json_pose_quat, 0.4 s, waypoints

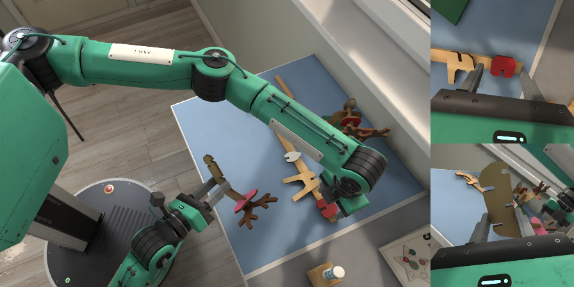R 520 132 126, 48 87 -12, 70 -29 65, 45. L 804 182 49, 1 0 -100, 61 -79 1, 67. Base. Camera 612 -102 798, -17 45 -88, 96 26 -6
{"right": {"position": [0.520, 0.132, 0.126], "rotation": [0.118, -0.470, -0.582, -0.653], "gripper": 0.045}, "left": {"position": [0.804, 0.182, 0.049], "rotation": [0.002, 0.947, 0.322, 0.006], "gripper": 0.067}, "base": [0.000, 0.000, 0.000]}

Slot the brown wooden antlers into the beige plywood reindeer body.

{"right": {"position": [0.509, 0.132, 0.127], "rotation": [0.336, -0.541, -0.487, -0.597], "gripper": 0.035}}
